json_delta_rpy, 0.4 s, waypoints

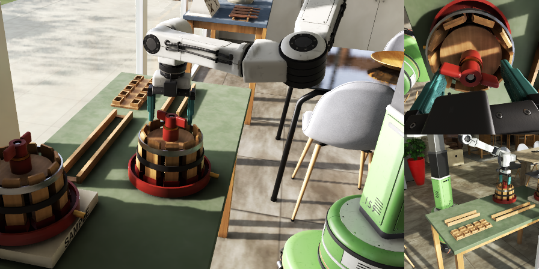R 744 59 185, 0 0 -100, 97 -25 0, 93. Base. Camera 896 1100 692, -20 -86 -47, -98 19 7

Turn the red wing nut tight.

{"arm": {"position": {"x": -1.4, "y": 0.7, "z": 0.0}, "rotation": {"roll": 0.0, "pitch": 0.1, "yaw": -0.1}, "grip": 0.66}}
